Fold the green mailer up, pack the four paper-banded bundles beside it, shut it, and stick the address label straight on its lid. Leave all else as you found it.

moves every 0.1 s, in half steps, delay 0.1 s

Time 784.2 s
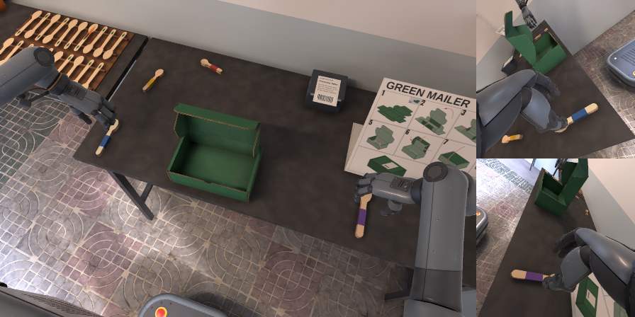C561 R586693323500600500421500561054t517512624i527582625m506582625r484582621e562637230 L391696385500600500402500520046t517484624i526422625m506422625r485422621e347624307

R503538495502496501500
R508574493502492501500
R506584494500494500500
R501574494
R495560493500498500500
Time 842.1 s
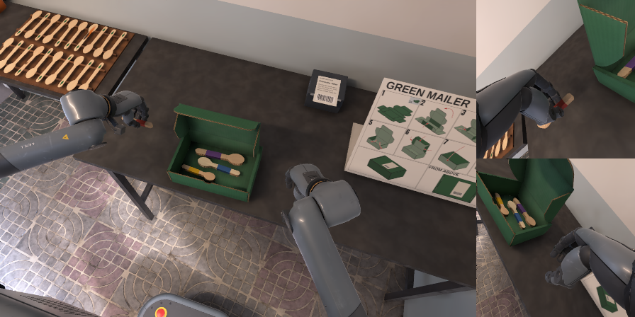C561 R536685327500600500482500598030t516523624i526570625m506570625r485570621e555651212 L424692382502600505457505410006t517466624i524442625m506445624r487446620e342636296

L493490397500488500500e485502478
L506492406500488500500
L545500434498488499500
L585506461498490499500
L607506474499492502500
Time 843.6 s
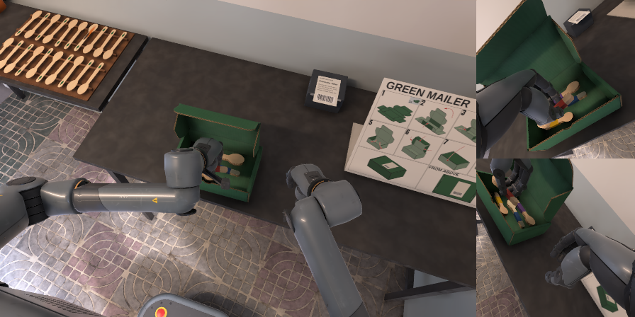C561 R537686327500600500482500598030t516523624i526570625m506570625r485570621e555651212 L484693347499600499474499403006t517466624i524442625m506445624r487446620e387657305

L529578517490500501500t504468486r500506497
L514580512491500499500
L505568503496500500500
L503554499497500501500
L504540498
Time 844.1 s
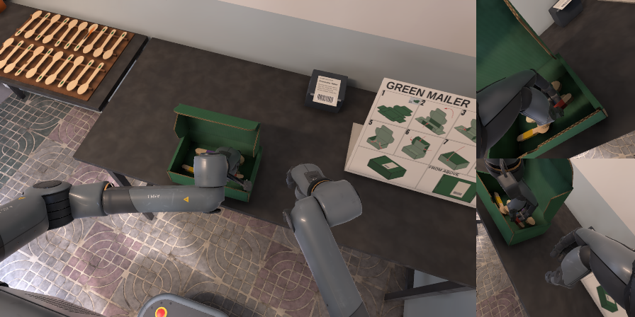C561 R537685327500600500482500598030t516523624i526570625m506570625r485570621e555651212 L493711350497600492474491404006t517466624i524442625m506445624r487447620e398659303

L501522498
hold
L498508496
hold
Lt503475491i499516494m500505498r500503499
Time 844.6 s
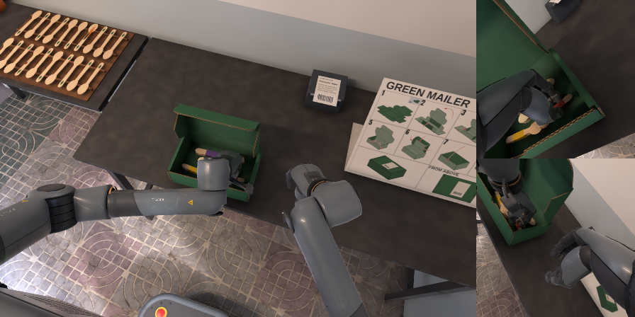C561 R536685327500600500482500598030t516523624i526570625m506570625r485570621e555651212 L493715350497600492474491404006t517466624i524442625m506446624r487447620e399660302

Lt501491497i500505498m500502499r500501500
Lt500501500i500499500m500499500r500499500
Lt500501500r500499500
Lt500501500i500498500m500498500r500498500
Lt500501499i500497500m500497500r500497500
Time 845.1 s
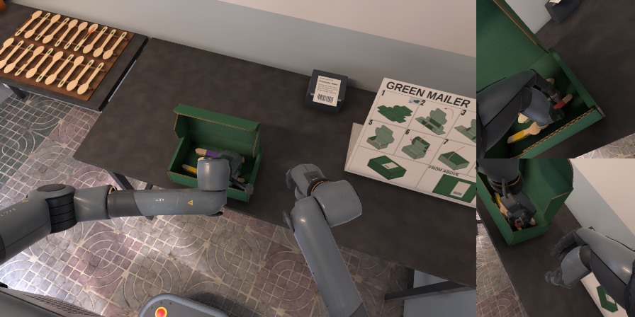C561 R536685327500600500482500598030t516523624i526570625m506570625r485570621e555651212 L493715350498600492474491404010t517470624i525441625m506445623r487446620e399660302

Lt500504500i501493500m500492501r499492500
Lt500506499i501490499m500487501r499490501
Lt500504500i501490500m500486502r499491501
Lt500501500m500487502r499494501
Li500500501m500490502
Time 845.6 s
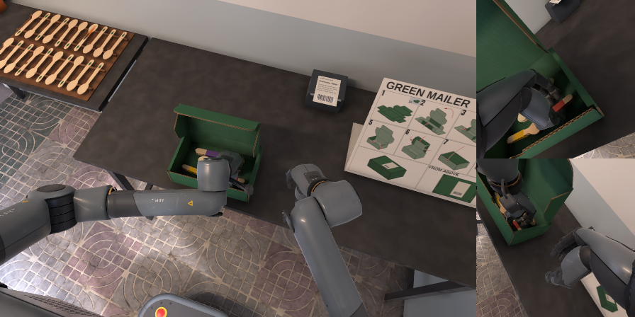C561 R536685327500600500482500598030t516523624i526570625m506570625r485570621e555651212 L494715350498600492474492404026t517475624i526431624m506435623r486435621e399660302

Li500503500m500492502
Lt500499500
hold
Lm500497501
Lm500498501
hold
R503504499499498502500t500498500i500502500m500502500r500502500 L496504500m500499502
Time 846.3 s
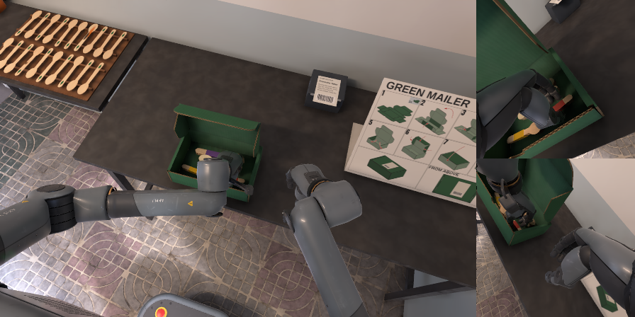C561 R536685327500600500482500598030t516523624i526570625m506570625r485570621e555651212 L494715350498600492474492404026t517474624i525433625m506430624r486433621e399660302

R507508511495494513500t500492500i501508500m500507500r499508500 L497482501m500500502e513482517
R511512525492492526500t500487500i501512500m500512500r499513500 L497456501500502500500
R513514530492490530500 L492430498505502499500m500503499
R514516529491488532500 L479420488510500499500m500503498
R514514529493488533500 L463422472514500496500
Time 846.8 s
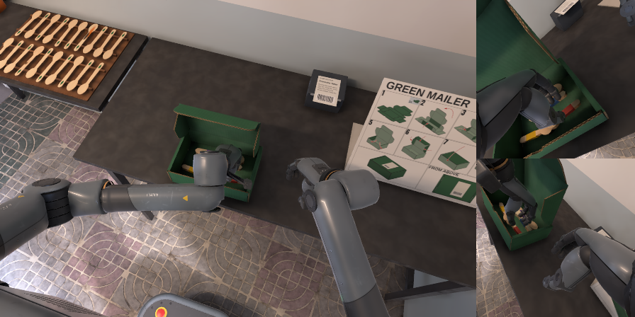C561 R538688333482598493474502597054t516511624i527582625m506582625r484583621e556651218 L493704350499600495473494404025t517474624i525433625m506431626r486433621e397658304

R510514531493490533500 L452430459514500496500m500502499e458494506
R506516538491494532500 L449432461512502495500m500501500e455490506
R501522547492498530500 L448432470507506495500e455486506
R494530559492506530500 L448428482504510493500
R485534570492512530500 L453430489501512494500
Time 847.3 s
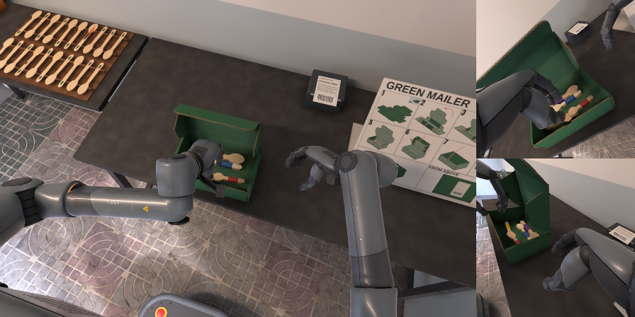C561 R539694346451586484468500595056t516510624i527582625m506583625r484583621e552651240 L479682342506600505470506405024t517474624i525433625m506433625r486433621e380657304

R472536572492512526500 L469456494
R459536567494510518500 L489486496500502500500
R438528559499506509500
R423520550502502501500
R424512528
